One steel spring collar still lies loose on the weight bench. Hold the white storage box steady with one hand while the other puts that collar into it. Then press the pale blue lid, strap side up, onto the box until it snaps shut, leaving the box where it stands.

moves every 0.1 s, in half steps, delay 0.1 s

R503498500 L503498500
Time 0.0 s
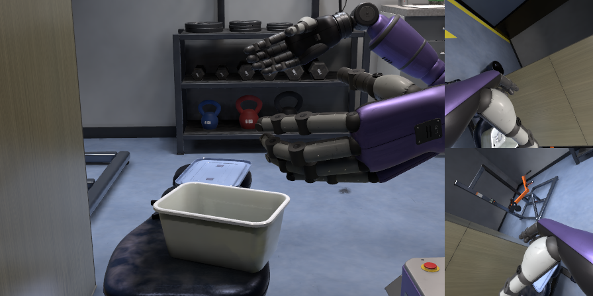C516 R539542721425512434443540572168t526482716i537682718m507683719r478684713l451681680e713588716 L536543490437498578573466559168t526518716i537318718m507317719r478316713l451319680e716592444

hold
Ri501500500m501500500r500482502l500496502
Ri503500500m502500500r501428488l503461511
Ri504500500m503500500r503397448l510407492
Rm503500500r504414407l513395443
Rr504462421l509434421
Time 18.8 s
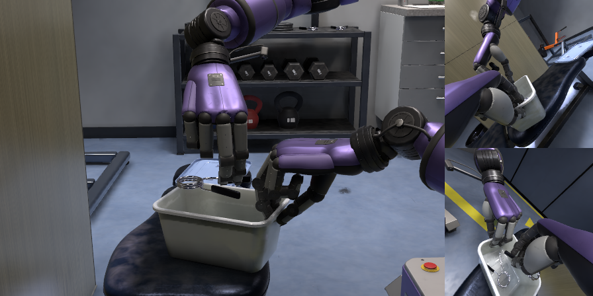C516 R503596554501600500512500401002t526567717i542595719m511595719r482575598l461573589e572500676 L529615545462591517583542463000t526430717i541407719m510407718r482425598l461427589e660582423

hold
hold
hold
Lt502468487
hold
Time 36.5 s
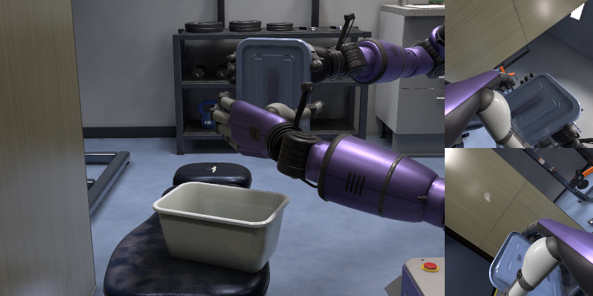C516 R533547628464500407407500536168t526472710i537695712m508694714r479694708l451681680e688560755 L532571625537494593593500463168t526543701i537293701m507293702r478293696l450296662e638590478

Rt497522504i499475508 L508498511
hold
hold
hold
hold
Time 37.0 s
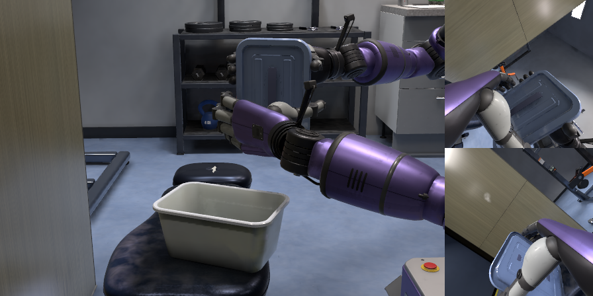C516 R533546628464500407407500536168t526472710i537695712m507694714r478694708l451681680e688561755 L533571627536495593593500464168t526543701i537293701m507293702r478293696l450296662e638591479

Rt497520503i500476507
hold
R503500500t497518502i500477507m500485503
hold
Rt497519502
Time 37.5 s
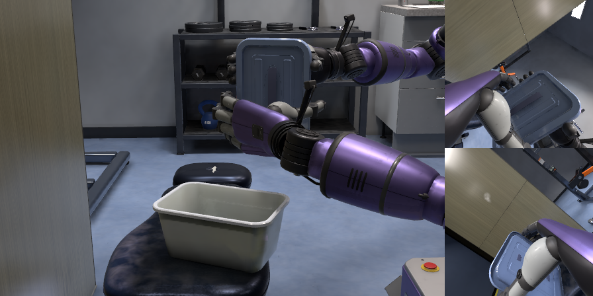C516 R533547628464500407407500536168t526472710i537695712m507694714r478694708l451681680e688561755 L533571627536495593593500464168t526543701i537293701m507293702r478293696l450296662e638591479

Rt497522504i499475508m501484503
Rt497523504r501493502
Lt501498501i500502502m500501502r500501501l500502502
L499496501t501492505i500511509m500510509r500510508l500510509
L494496503499502501500t501488508i500513510m500512510r500512510l500511510
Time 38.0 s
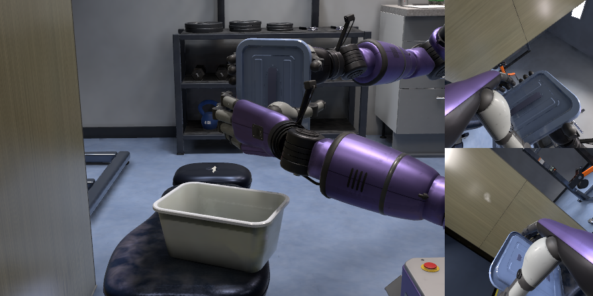C516 R533547628464500407407500536168t526472710i537695712m507694714r479694708l451681680e689561755 L533571627536495593593500463168t526542702i537294702m507294703r478293697l450297663e638591479

Rt497521503m500484503 L494496503i500514509m500513509r500512509l501512509
L497498500t500495503i500507504m500506504r500510507
Lt500505497i500501500m500505503r500505503l500505503
R503498497t496519503i500476508r500493502 Lt500507494i500502501m500501500r500505503l500504503
Lt500494500i500508503m500504500r500502500
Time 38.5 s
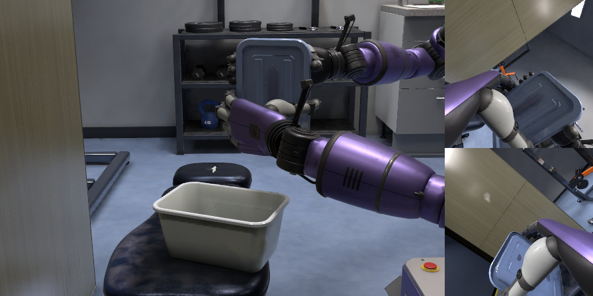C516 R533547628463500407407500537168t527472710i537695712m507694714r479694708l451681680e689561755 L532570628537495593593501463168t526536707i537307712m507308714r478309709l451312675e637590480

Lt500480506i499514505m500506500r500504501
Rt496518502i500477507m501485503 Lt501473509i499517505m500508501r500504501l500501501
R503498500 Lt501478507i499517505
Rt495517502 Lt500475505i499522507m500513503r500505502l500504503
Rt495519503i500476507 Lm500513504r500506502
